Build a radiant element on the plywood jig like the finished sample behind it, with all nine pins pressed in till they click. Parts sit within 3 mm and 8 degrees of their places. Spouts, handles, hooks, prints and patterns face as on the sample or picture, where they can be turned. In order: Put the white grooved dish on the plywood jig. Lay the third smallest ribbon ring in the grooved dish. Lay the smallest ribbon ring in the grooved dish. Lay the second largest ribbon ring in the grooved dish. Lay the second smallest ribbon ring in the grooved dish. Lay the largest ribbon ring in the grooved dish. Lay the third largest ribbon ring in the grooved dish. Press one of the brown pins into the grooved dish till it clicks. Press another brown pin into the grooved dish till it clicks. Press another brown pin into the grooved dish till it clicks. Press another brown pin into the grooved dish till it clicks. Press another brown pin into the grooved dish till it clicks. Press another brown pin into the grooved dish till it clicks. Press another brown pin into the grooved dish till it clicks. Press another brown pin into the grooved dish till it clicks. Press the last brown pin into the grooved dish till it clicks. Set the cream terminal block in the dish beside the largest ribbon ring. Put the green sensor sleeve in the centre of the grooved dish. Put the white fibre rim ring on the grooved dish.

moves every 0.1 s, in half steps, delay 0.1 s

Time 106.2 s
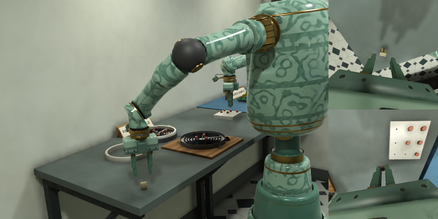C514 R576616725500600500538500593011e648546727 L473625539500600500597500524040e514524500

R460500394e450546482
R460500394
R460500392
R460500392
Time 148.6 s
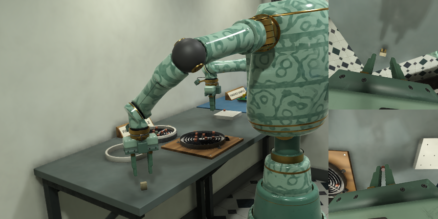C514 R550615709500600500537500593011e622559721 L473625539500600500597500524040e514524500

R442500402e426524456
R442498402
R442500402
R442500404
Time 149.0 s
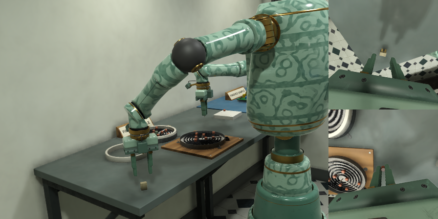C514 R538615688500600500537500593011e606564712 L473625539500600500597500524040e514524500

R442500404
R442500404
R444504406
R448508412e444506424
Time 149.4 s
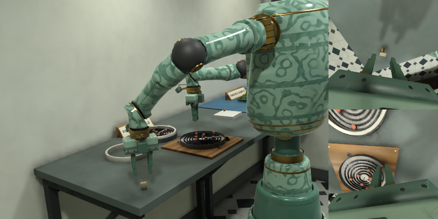C514 R525616668501600500537500593011e590565700 L473625539500600500597500524040e514524500

R456516424
R470524446
R482530466
R492522486
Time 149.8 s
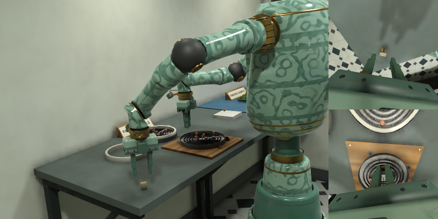C514 R515619651501600500537500593011e580565685 L473625539500600500597500524040e514524500

hold
hold
hold
hold
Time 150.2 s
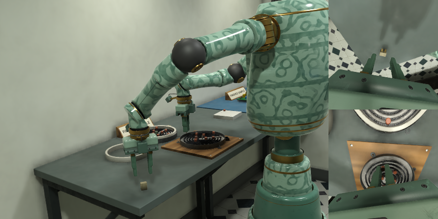C514 R514622650500600500537500593011e579566683 L473625539500600500597500524040e514524500

hold
R500510498
R500522498
R502522500
R502518500
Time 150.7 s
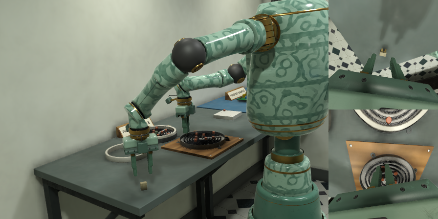C514 R514624649500600500537500593011e579567682 L473625539500600500597500524040e514524500

R502518502
R502518500
R502522500
R502526500
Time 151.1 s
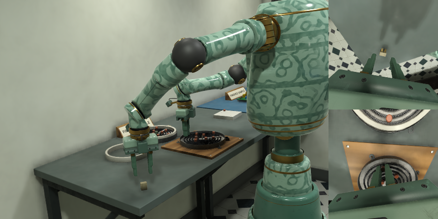C514 R514627650500600500538500593011e579567681 L473625539500600500597500524040e514524500

hold
hold
R504510500
R504502500
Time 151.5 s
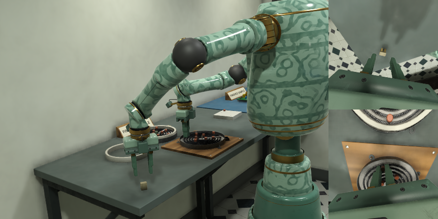C514 R514628649499600500537500593011e579568680 L473625539500600500597500524040e514524500

R504500500
hold
hold
hold
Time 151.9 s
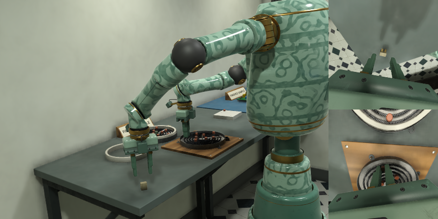C514 R514628649500600500538500593011e580568681 L473625539500600500597500524040e514524500

R500500500500500500510
R500500500500500500507
hold
hold
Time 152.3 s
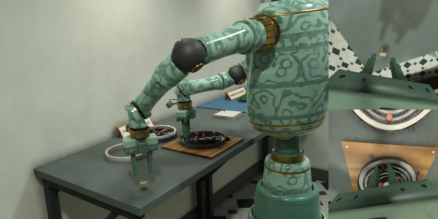C514 R514628650500600500538500593021e580568681 L473625539500600500597500524040e514524500

hold
hold
R502474500
R504448506
R518442538
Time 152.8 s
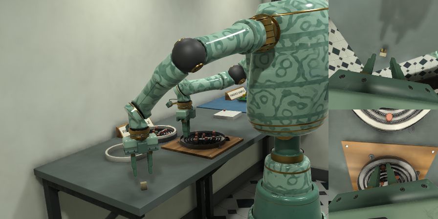C514 R514626649500600500537500593018e580568681 L473625539500600500597500524040e514524500

R536450572500500500506
R546466594
R550482602
R554494602
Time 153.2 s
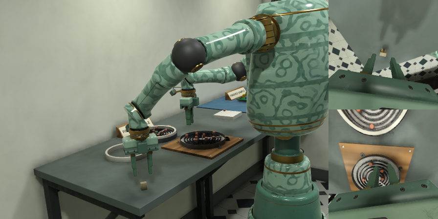C514 R520616662499600500537500593024e586566694 L473625539500600500597500524040e514524500

R554498602
R552500602
R552500602
R552500602
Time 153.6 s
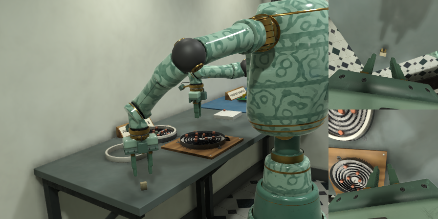C514 R532615684499600500537501593024e601564709 L473625539500600500597500524040e514524500

R554500602e566488538
R554500600e564488532
R554500602
R552500602
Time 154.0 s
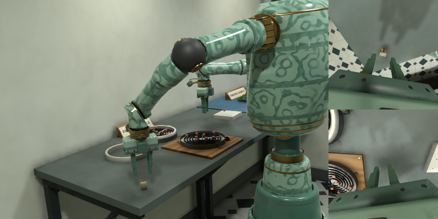C514 R543615706500600500537501593024e615561718 L473625539500600500597500524040e514524500

R552500602
R552498602
R554498602
R554500600
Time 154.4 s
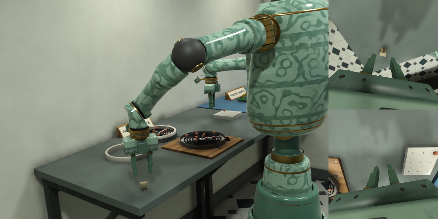C514 R554615728500600500537500593024e627556723 L473625539500600500597500524040e514524500

R552500602
R552502600
R552508598
R548516588
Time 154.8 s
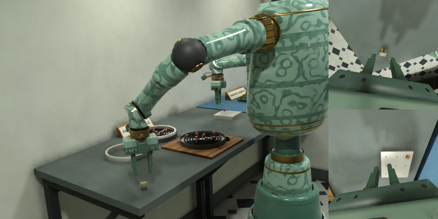C514 R565616750500600499537501593024e634552726 L473625539500600500597500524040e514524500

R540524572
R526532550
R514536528
R504526510
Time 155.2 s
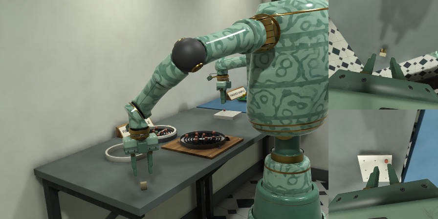C514 R574621766500600499537501593024e633552726 L473625539500600500597500524040e514524500

hold
R500500498
hold
R500502498
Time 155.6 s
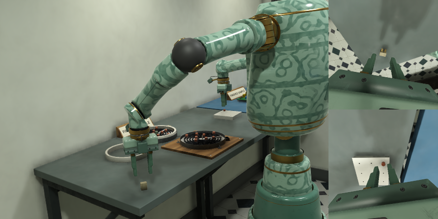C514 R574624767500600500537500593024e632553725 L473625539500600500597500524040e514524500

R500516500
R500532500
R502534500
R502528500
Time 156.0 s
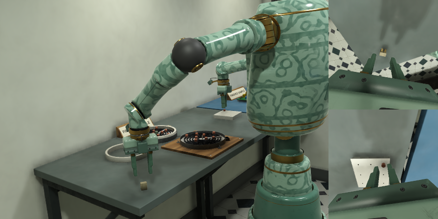C514 R574627767500600500537500593024e630555724 L473625539500600500597500524040e514524500

hold
R502504500
hold
R500498500500500500476
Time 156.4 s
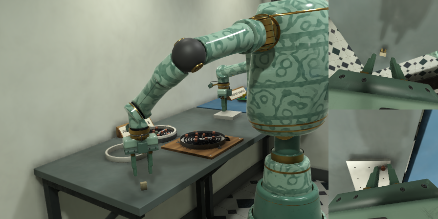C514 R574631767500600500537500593024e629556724 L473625539500600500597500524040e514524500

hold
hold
R500500498
hold
hold
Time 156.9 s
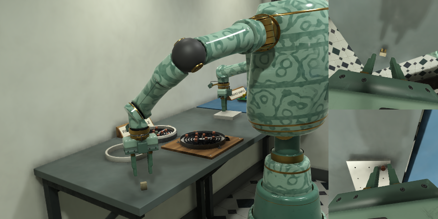C514 R574631767500600500537500593024e629556724 L473625539500600500597500524040e514524500

hold
hold
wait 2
R500474500
R498450496
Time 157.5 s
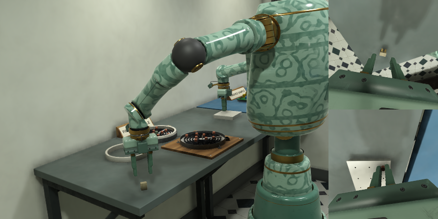C514 R574631767500600500537500593011e629556724 L473625539500600500597500524040e514524500

R490434472
R482434442
R476450416
R470470400
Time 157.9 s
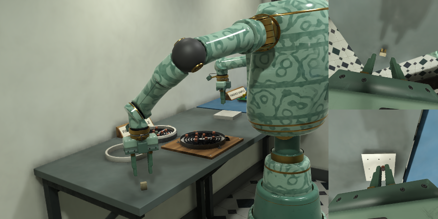C514 R572617759500600501537499593011e635552726 L473625539500600500597500524040e514524500

R468488394
R468494394
R468498392
R468500390
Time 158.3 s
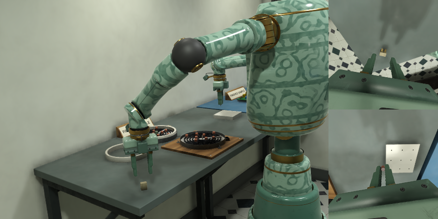C514 R565615736500600501537499593011e637552726 L473625539500600500597500524040e514524500

R468502392
R468500392e466530482
R468500392
R470500392
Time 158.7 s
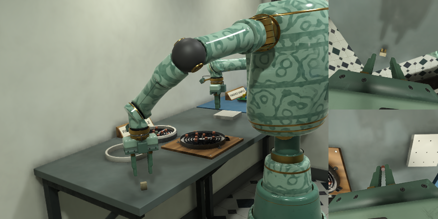C514 R558615713500600500537500593011e632557723 L473625539500600500597500524040e514524500

R468500394
R468500394
R470500394
R470498394500500500500
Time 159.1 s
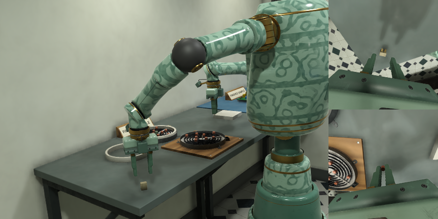C514 R551615690500600500537500593011e621562718 L473625539500600500597500524040e514524500

R468498394e434526456
R468500394e434524450
R470500394e434518446
R470498394e434514442
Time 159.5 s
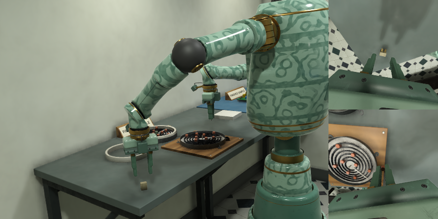C514 R545615668500600500538500593011e606567709 L473625539500600500597500524040e514524500

R470498394e434512436
R470500394e436510430
R470502394e442508426
R470506396e448506420
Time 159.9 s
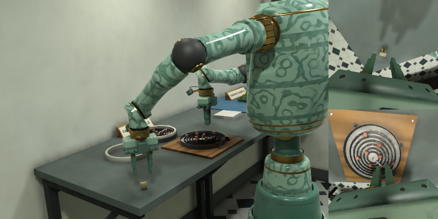C514 R538615645500600500537500593011e592570696 L473625539500600500597500524040e514524500

R474512406e458506422
R478518420e472508430
R486526444
R492532468
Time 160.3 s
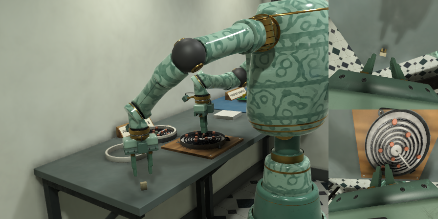C514 R532618626500600500538500593011e582571679 L473625539500600500597500524040e514524500

R498524486
hold
hold
hold
hold
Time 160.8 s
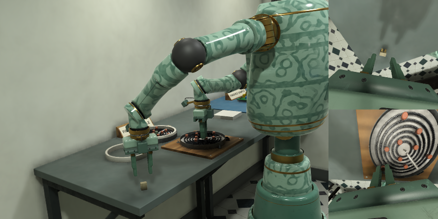C514 R531622623500600500538500593011e582573675 L473625539500600500597500524040e514524500

R502510500
R502520500
R502520500
R502516500
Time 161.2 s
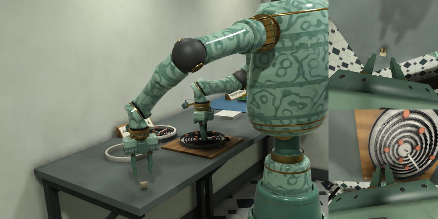C514 R531625623500600500538500593011e583573674 L473625539500600500597500524040e514524500

R502516500
R500518500
R502522502
R502524502
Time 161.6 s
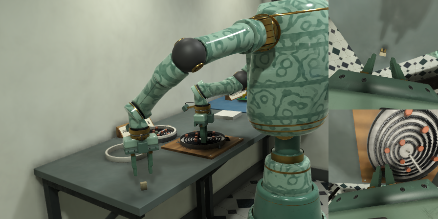C514 R531628623500600500537500593011e584574673 L473625539500600500597500524040e514524500

R502520502
R502518502
R502510502
R502502502
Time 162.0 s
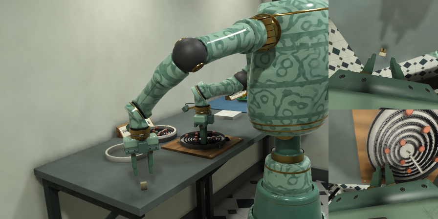C514 R531628623499600500537501593011e584574673 L473625539500600500597500524040e514524501

R502500502
hold
hold
hold
R502500500500500500510
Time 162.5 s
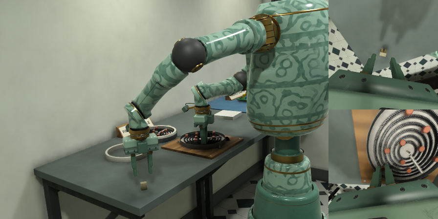C514 R531628623500600500537500593011e584574673 L473625539500600500597500524040e514524500

R502500500500500500507
hold
R500500500
hold
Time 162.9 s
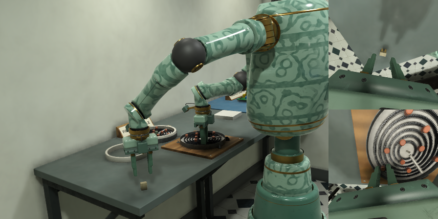C514 R531628623500600500538500593018e584574674 L473625539500600500597500524040e514524500

hold
L500514500500502500500
L500530502500504500500
L500534502
L500532500500502500500
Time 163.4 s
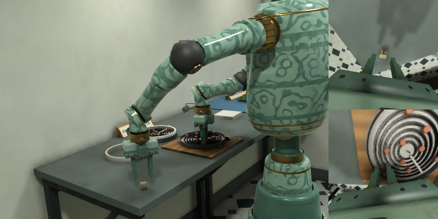C514 R531628623500600500538500593018e584574673 L473629539500600500597500522040e513525502

L502526500
L502522500
L500512500
hold
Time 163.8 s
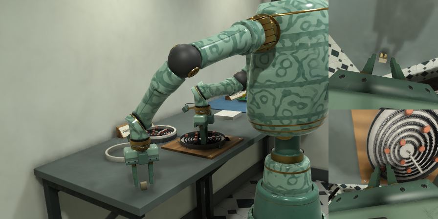C514 R531628623500600500538500593018e584574673 L473634539500600500598500522040e511528505

hold
L502498500500500500474
hold
hold
